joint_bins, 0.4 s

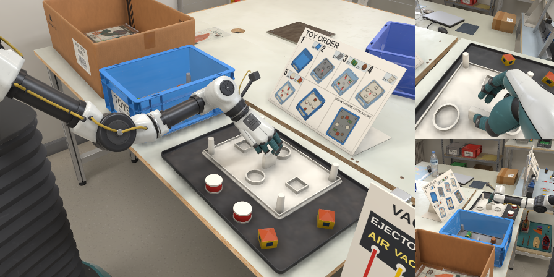R joints 31 33 58 -13 -73 109, 515 -643 86, 44 -16 -88, -36 -93 0, 27, tips 15 26 124, 24 68 126, 6 68 125, -10 40 66, -21 39 59. Torso joints 452. Base. Camera -324 -992 746, 67 46 -58, 56 -83 -1

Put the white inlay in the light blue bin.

127 123 110 121 145 136 71 128 128 128 128 128 128 128 128 128 128 128 128 128 128 128 128 128 128 128
